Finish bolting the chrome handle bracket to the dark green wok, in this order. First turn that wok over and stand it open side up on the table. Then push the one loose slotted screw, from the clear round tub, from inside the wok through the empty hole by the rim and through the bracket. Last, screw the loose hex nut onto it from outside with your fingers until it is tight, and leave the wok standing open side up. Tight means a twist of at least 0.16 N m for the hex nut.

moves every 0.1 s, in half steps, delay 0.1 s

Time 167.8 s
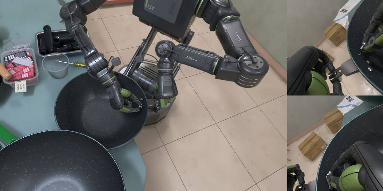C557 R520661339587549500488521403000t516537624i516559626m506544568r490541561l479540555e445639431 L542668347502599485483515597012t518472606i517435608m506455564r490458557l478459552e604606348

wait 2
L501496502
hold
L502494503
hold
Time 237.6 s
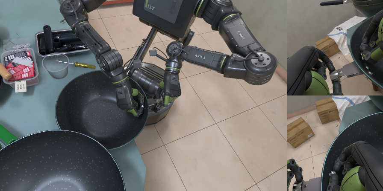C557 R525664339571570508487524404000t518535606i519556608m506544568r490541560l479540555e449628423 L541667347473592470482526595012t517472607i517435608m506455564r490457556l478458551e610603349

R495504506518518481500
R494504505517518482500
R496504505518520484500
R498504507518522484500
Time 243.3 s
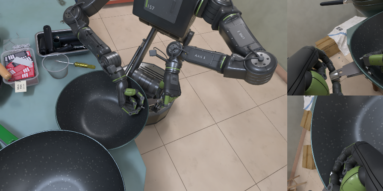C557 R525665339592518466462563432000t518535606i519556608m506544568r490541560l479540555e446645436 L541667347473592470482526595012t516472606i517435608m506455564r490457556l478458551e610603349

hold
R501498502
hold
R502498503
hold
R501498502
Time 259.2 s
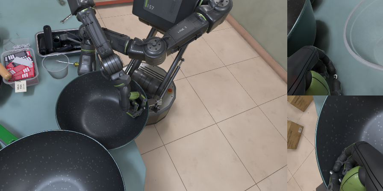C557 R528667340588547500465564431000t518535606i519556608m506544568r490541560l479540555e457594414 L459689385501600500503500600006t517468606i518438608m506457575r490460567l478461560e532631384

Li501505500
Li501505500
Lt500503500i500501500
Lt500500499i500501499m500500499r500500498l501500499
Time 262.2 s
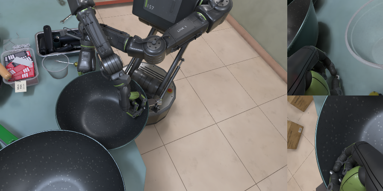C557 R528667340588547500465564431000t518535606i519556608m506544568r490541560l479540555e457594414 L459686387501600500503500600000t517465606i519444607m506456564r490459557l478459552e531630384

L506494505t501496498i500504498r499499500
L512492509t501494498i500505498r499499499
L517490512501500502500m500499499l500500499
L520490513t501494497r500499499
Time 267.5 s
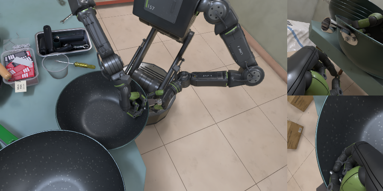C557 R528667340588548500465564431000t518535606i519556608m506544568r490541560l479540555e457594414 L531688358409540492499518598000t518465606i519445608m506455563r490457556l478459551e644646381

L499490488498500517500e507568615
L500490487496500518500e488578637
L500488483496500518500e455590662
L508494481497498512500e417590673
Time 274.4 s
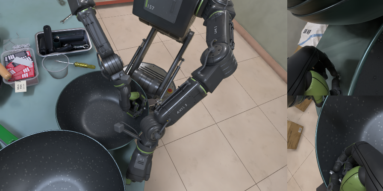C557 R528667340588548500465564432000t518535606i519556608m506544568r490541560l479540555e457594414 L516685281500600501525500597000t517464607i519445608m506456567r490459559l478460554e574601350

hold
hold
L500498503e504510499
L500502503e509518498
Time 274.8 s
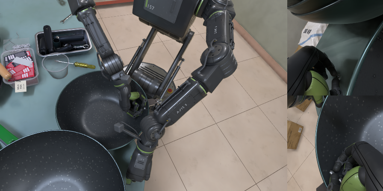C557 R528667340588548500465564432000t518535606i519556608m506544568r490541560l479540555e457594414 L516685282500600501525499597000t517464607i519445608m507456568r490459560l478460554e575601350

L501506502
L501504502
L498502501e502516499
L500502503e504516499
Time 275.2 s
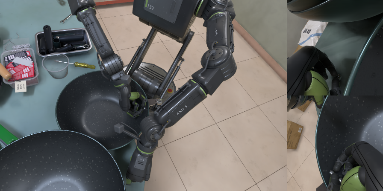C557 R528667340588548500465564432000t518535606i519556608m506544568r490541560l479540555e457594414 L517687281500600501525499597000t517464607i519445608m507456568r490459560l478460554e576603349

L501502502e502512499
Re500502500 L500500503e502512499
L500500503e503512500
L500502503e504512502
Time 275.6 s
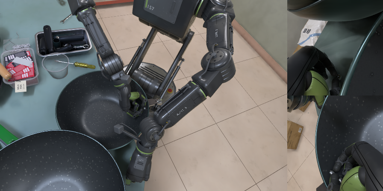C557 R528667340588548500465564432000t518535606i519556608m506544568r490541560l479540555e457594414 L516688281500600501525499597000t517464607i519445608m507456568r490459560l478460554e577606349

L500504503e500516500
L500502503e504512502
Le502514499
L500502503
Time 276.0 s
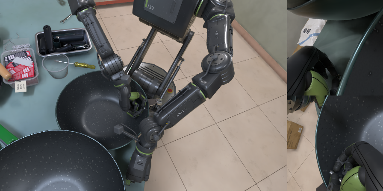C557 R528668340588548500465564431000t518535606i519556608m506544568r490541560l479540555e457594414 L516689281500600501525500597000t517464607i519445608m507456568r490459560l478460554e578608349

hold
L498494504
L500492503i500501500
hold
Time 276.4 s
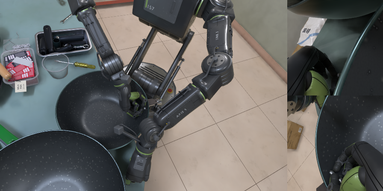C557 R528667340588548500465564432000t518535606i519556608m506544568r490541560l479540555e457594414 L516689281500600501525499597000t517462606i519447606m507456568r490459560l478460554e578609349

hold
hold
Lt500499499i500501500
L500496503m500500501r500500501
L500492503500504500500t500502501i499497501m500500502r500500502l500500502
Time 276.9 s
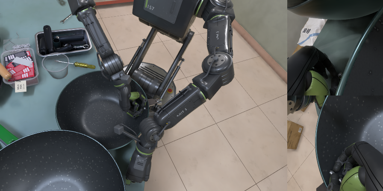C557 R528667340588548500465564432000t518535606i519556608m506544568r490541560l479540555e457594414 L517689281500600501525499597000t517461605i519448607m507456568r490459560l478460554e578609349

L498490504500510500500t500506501i499491501m500501504r500501505
L495492504497516500500t500508502i498490501m500502504
L494494505497520500500i499493500m500501503r500501503l500500502
L492496506500522500500t500503500m500500502r500500502
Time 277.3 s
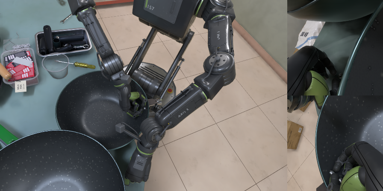C557 R528667340588548500465564432000t518535606i519556608m506544568r490541560l479540555e457594414 L516688281500600500532500595003t517466606i518440608m507457571r490460564l478460556e579609349

L492500506500518500500i500499500l500500502
L494504505m500499501
L494504505500502500500m500499501
Ll501501501
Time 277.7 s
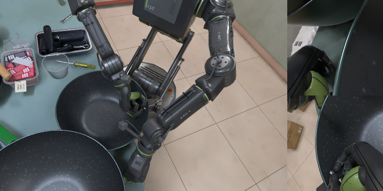C557 R528667340588548500465564432000t518535606i519556608m506544568r490541560l479540555e457594414 L515688282500600500543500590007t517469606i518437608m507457573r490460566l478460558e581610349

hold
hold
hold
hold
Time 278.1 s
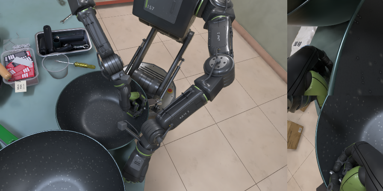C557 R528667340588548500465564432000t518535606i519556608m506544568r490541560l479540555e457594414 L514689282500600500543500590007t517469606i518437608m507457574r490460566l479461559e580610349

L501498502
L501500502
L501502502
L500500503
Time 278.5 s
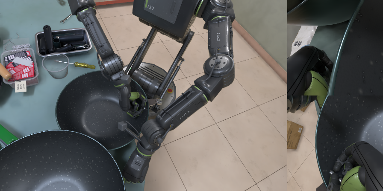C557 R528667340588548500465564432000t518535606i519556608m506544568r490541560l479540555e457594414 L514689282500600500543500590007t517469606i518437608m507457574r490460566l479461559e580611349

L500496503
hold
hold
hold
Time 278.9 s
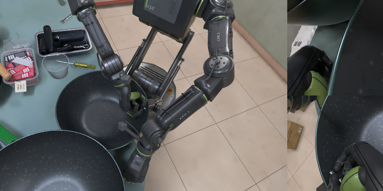C557 R528667340588548500465564432000t518535606i519556608m506544568r490541560l479540555e457594414 L514689282500600500543500590007t517469606i518437608m507457574r490460566l479461559e580611349

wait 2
Lt500499500i500501500
L501498504t500495500i500505500
L499498506
Li500505500
Lt500498500i500505500
Li500505500
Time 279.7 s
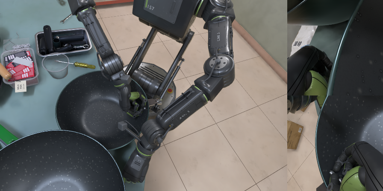C557 R528667340588548500465564432000t518535606i519556608m506544568r490541560l479540555e457594414 L514689282500600500543500590000t517465606i518442608m507457574r490460566l479461559e580611349

Lt500502499i500501499
L500500503t501499498i501502498m500500498r500500498l500500498
Lm500500497r500500497
Lt500497499i500502499m500500497l500500497
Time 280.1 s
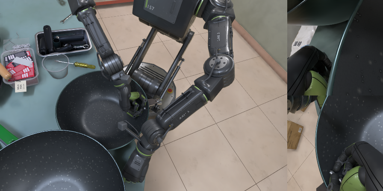C557 R528667340588548500465564432000t518535606i519556608m506544568r490541560l479540555e457594414 L514689282500600500543500590000t517466606i519444607m507457573r490460566l479461559e580611349

Lm500500497r500500497
L500500503m500500497r500500497l501499498
Lt501498500m500500497r500500497l501499498
Lm500500497l500499498
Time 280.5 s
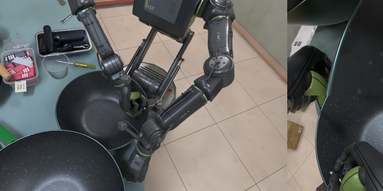C557 R528667340588548500465564431000t518535606i519556608m506544568r490541560l479540555e457594414 L514689282500600500543500590000t517465605i519444607m507457569r490460562l479460556e580611349

hold
Li500503499m500499499r499499498
hold
hold
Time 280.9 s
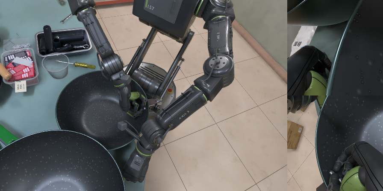C557 R528667340588548500465564432000t518535606i519556608m506544568r490541560l479540555e457594414 L514689282500600500543500590000t518465606i519444607m507456566r490459559l478459554e580611349

hold
hold
hold
L500498503
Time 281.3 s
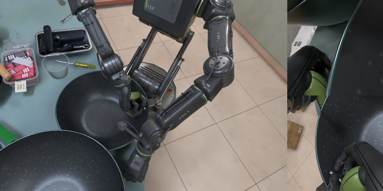C557 R528667340588548500465564432000t518535606i519556608m506544568r490541560l479540555e457594414 L514689282500600500543500590000t518465606i519444607m507456566r490459559l478459554e580611349

hold
L501500504
L502500503
hold
hold
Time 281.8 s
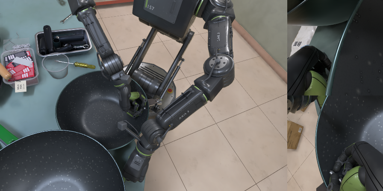C557 R528667340588548500465564432000t518535606i519556608m506544568r490541560l479540555e457594414 L514689282500600500543500590000t518465606i519444607m507456566r490459559l478459554e580611349

L500500503
L500494503
L500490503
L501482502500500510500
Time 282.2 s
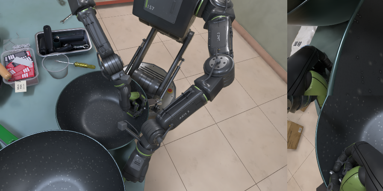C557 R528667340588548500465564432000t518535606i519556608m506544568r490541560l479540555e457594414 L514689282500600500543500590000t518465606i519445607m507456566r490459559l478459554e580611349

L502478503500498520500
L504478502500498527500
L502482503502498529500t500497499r500499500
L502488503500498517500
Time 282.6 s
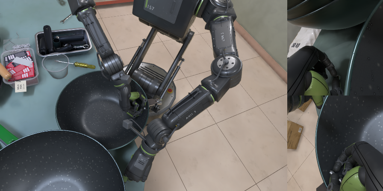C557 R528667340588548500465564432000t518535606i519556608m506544568r490541560l479540555e457594414 L514685282487599501542505590000t518465606i519445607m507456566r490459559l478459554e587609348

L498494504
hold
hold
L504502502501494494500
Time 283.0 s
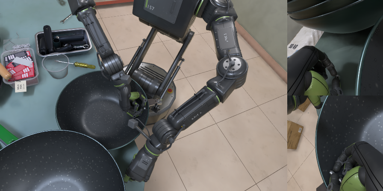C557 R528667340588548500465564432000t518535606i519556608m506544568r490541560l479540555e457594414 L514684282480598501541508591000t518465606i519445608m507456566r490458559l478459554e590610348

L506504501502488486500
L506504498501484482500
L508508497502480479500
L509508498500482480500
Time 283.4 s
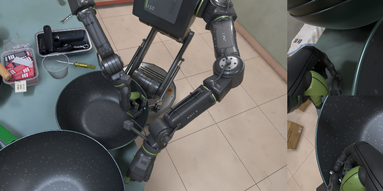C557 R528667340588548500465564432000t518535606i519556608m506544568r490541560l479540555e457594414 L515686282488599501534504594000t518465606i519445608m507456566r490458559l478459554e586609348

L506506501501486484500
L503504500501492492500
L501504502
L501502502499500498500
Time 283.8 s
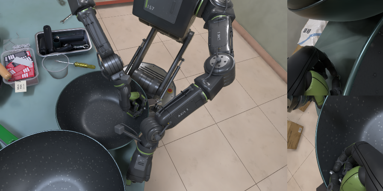C557 R528667340588548500465564432000t518535606i519556608m506544568r490541560l479540555e457594414 L517688281499600501524499597000t518465606i519445608m507456566r490458559l478459554e580610349

hold
hold
hold
Lt500498499i500502499
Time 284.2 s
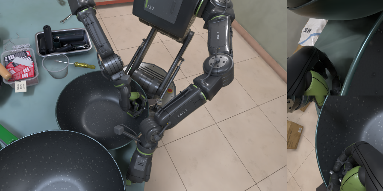C557 R528667340588548500465564432000t518535606i519556608m506544568r490541560l479540555e457594414 L517688281500600500524500597000t518465606i519445608m507456566r490458559l478459554e579610349

Lt500499500i500501500
Lt500502500i500498500
Lt500505500i499495500
Lt500504500i499494500m500500501r500500501l500500501
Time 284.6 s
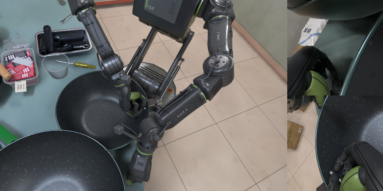C557 R528667340588548500465564432000t518535606i519556608m506544568r490541560l479540555e457594414 L517688281500600500524500597000t518465606i519444608m507456566r490458559l478459554e579610349

Lt500502500m500500502r500500502l500500502
Lm500501505l500500503
Li500499500m499500505r500500502l500500502
Lm499500505r500500502l500500502
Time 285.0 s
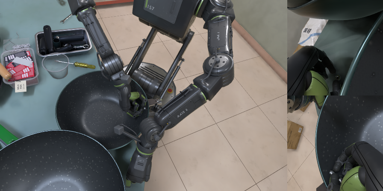C557 R528667340588548500465564432000t518535606i519556608m506544568r490541560l479540555e457594414 L517688281500600500524500597006t518469606i518439608m507456569r490458561l478459556e579610349

Lm500500502r500500502
L498498504m500500502r500500502
L496500505r500500502l501500501
Lm500500501
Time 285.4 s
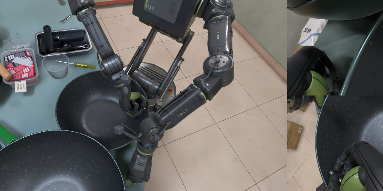C557 R528667340588548500465564432000t518535606i519556608m506544568r490541560l479540555e457594414 L517688281500600500524500597006t518469606i518438608m506456573r490458563l478459558e579610349

L498500504r500501501
Lr500501501l500501501
hold
Lr500501501
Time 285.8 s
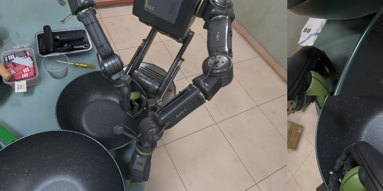C557 R528667340588548500465564432000t518535606i519556608m506544568r490541560l479540555e457594414 L516689281500600500524500597006t518469606i518438608m506456574r490459565l478460559e579611349

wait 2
L498498501t500495500i501505500
L497498502
Li500505500
Li500505500
Lt500503500i500501500
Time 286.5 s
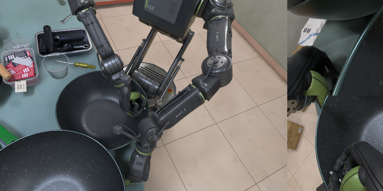C557 R528667340588548500465564432000t518535606i519556608m506544568r490541560l479540555e457594414 L516689281500600500524500597000t518464606i519442608m506456574r490460566l478461559e578611349

Lt500500499i500502498m500500499r500500498l501500499
L500500503m500500497r500500497l501500497
Lt500497499i500503499r500500497
L500500503m500500497r500500497l500500498
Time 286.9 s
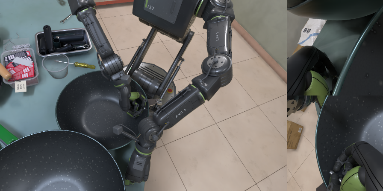C557 R528667340588548500465564432000t518535606i519556608m506544568r490541560l479540555e457594414 L516689281500600500524500597000t518465606i519444607m506456573r490460564l479461558e578611349

Lm500500497r500500497l500500498
Lm500500497l500499498
Li501503498m500500497r500499498
Ll500499499
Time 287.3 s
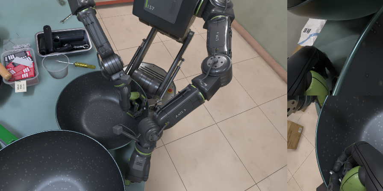C557 R528667340588548500465564431000t518535606i519556608m506544568r490541560l479540555e457594414 L516689281499600500524500597000t517465606i519444608m507456569r490460561l478460555e578611349

hold
Lm500500499r500499499
hold
hold
L500494503
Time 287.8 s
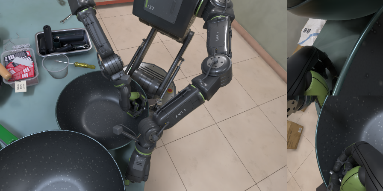C557 R528667340588548500465564432000t518535606i519556608m506544568r490541560l479540555e457594414 L516689281499600500524500597000t517465606i519444608m507456566r490459559l478459554e578611349

L500488503
L501484502
L501482502
L501488504
